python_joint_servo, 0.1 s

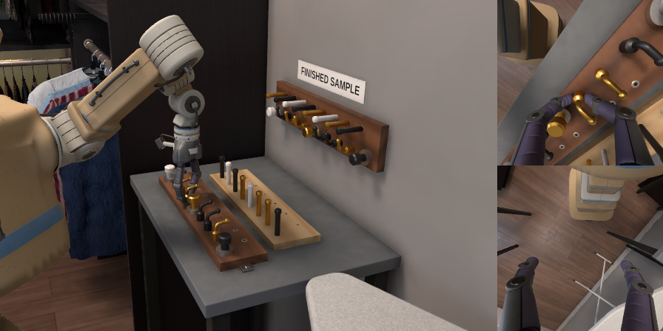R joints 161 5 -117 89 -77 68 75, 324 -123 1105, 0 0 -100, 0 100 0, 126, tips 0 -74 146, 0 74 147. L joints 136 10 82 138 58 27 35, 130 509 899, 1 -3 -100, -23 97 -3, 14, tips 0 13 144, 0 -17 146. Torso joints 381. Base. Camera 919 -323 1423, -55 75 -36, 81 59 1
right.servo_j([2.816, 0.083, -2.048, 1.550, -1.338, 1.179, 1.306])
right.gripper.move(0.126)
right.move_thumb(0.000, -0.074, 0.146)
right.move_index(0.000, 0.074, 0.147)
left.servo_j([2.365, 0.177, 1.435, 2.400, 1.010, 0.472, 0.616])
left.gripper.move(0.014)
left.move_thumb(0.000, 0.013, 0.144)
left.move_index(0.000, -0.017, 0.146)
torso.move(0.381)
base.move(0.000, 0.000, 0.000)

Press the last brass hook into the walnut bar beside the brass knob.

left.servo_j([2.377, 0.160, 1.416, 2.400, 1.012, 0.499, 0.618])
left.gripper.move(0.021)
left.move_thumb(0.000, 0.019, 0.144)
left.move_index(0.000, -0.021, 0.146)
